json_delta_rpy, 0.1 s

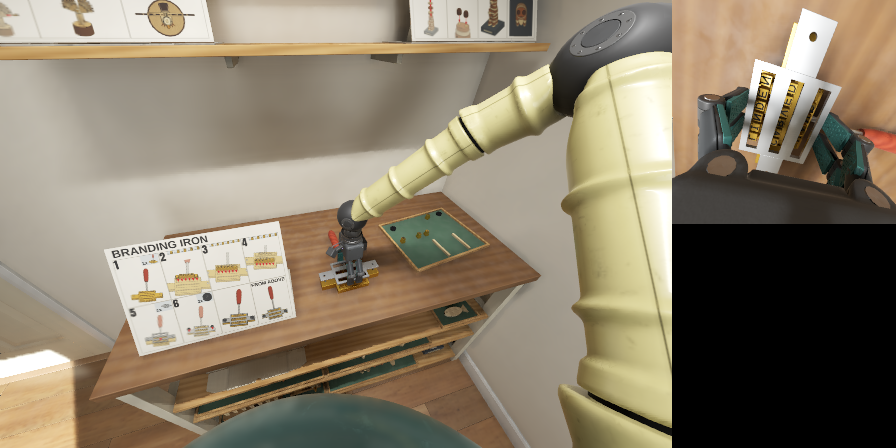R 628 -3 53, 0 0 -100, 93 37 0, 90. Base. Camera 135 6 663, 77 6 -64, 7 -100 0

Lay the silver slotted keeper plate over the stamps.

{"arm": {"position": {"x": 0.1, "y": -0.6, "z": -0.8}, "rotation": {"roll": 0.0, "pitch": -0.2, "yaw": 0.0}, "grip": 0.68}}
